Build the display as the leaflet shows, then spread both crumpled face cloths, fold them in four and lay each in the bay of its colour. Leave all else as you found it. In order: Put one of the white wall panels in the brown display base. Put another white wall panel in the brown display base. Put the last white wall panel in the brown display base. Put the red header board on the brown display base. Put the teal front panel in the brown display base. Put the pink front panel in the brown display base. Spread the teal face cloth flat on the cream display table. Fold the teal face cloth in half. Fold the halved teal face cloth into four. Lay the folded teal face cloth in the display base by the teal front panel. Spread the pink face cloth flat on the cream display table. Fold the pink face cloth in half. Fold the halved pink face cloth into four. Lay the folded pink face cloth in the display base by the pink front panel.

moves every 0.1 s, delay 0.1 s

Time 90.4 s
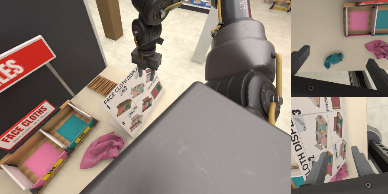C555 R504601349500600500590500457046e554513370 L355549241500600500570500571110e388480182 E455555

B500500414
B500500416
B500500418
B500500421
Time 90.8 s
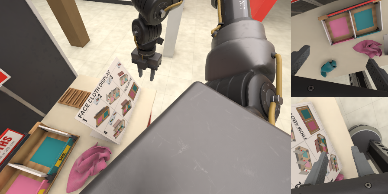C555 R504601349500600500590500457046e554513369 L355549241500600500570500571110e388480183 E455555

B500500424
B500500430
L500500499 B500500435
B500500441
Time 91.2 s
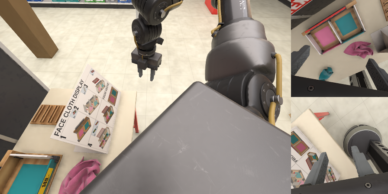C555 R504601349500600500590500457046e555513369 L355549241500600500570500571110e388480183 E455555

L500500498 B500500448
B500500454
R499500499 B500500462
B500500471
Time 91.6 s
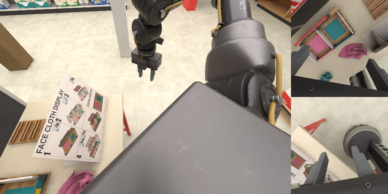C555 R504601349500600500590500457046e556513369 L355549240500600500570500571110e387480184 E455555

B500500479
L499500498 B500500487
R498499499500499500500 B499500494
B493500492
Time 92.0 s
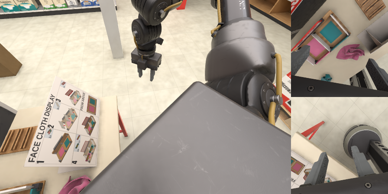C555 R504601349500600500590500457046e558513368 L355549240500600500570500571110e387480186 E455555

B482500483
R503500499 B470501470
L506497498 B459501459
B450502450
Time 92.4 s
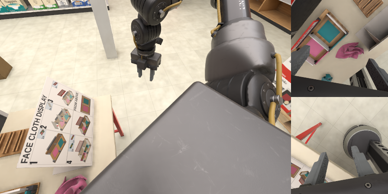C555 R504601349501600500591499458046e556512370 L355550240501600500570500571110e388480185 E455555

R505498498 B442503443
R502499498500501500500 B437504437
R500499498 L499501499 B432504434
B431504434
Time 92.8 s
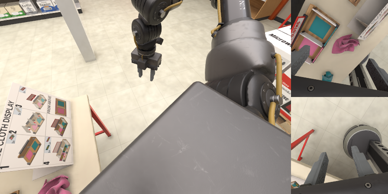C555 R504601349500600500591500458046e552513371 L355549240500600500570500571110e385480185 E455555

B432504434
L501499499 B434504435
B439504440
L498501500 B445503446
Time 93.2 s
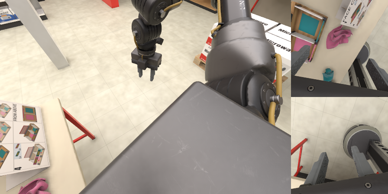C555 R504601349500600500590500457046e552513372 L355549241500600500570500571110e384480186 E455555

B453502456
L496502499 B463501466
R496500501 L496502499 B474501475
B486501485
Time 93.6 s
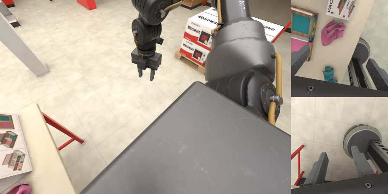C555 R504600349500600500591500457046e555513370 L355549241500600500570500571110e385480187 E455555

R496501502 L496502501 B496501497
L496502502 B500501506
B500501513
R499500499500499500500 B500501520
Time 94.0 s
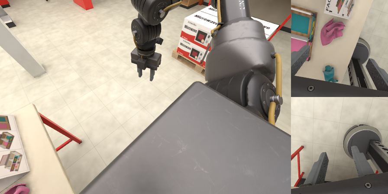C555 R504601349500600500590500457046e559513368 L355550240500600500570500571110e387480186 E455555

R501499498 B500501529
R501499498 B499500535
L500500498 B499500542
R498500500 B499500548
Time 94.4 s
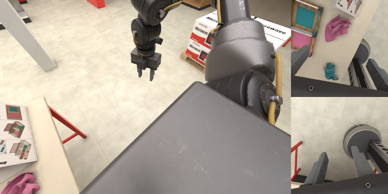C555 R504601349500600500591500458046e560513368 L355549240500600500570500571110e386480188 E455555

B499500554
B498500560
B498500566
B498500570
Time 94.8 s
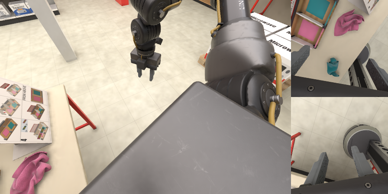C555 R503601349500600500591500458046e562513367 L355550240500600500570500571110e386480188 E455555

L500499498 B498500573
B497500578
R499500500 B497500581
B498500583
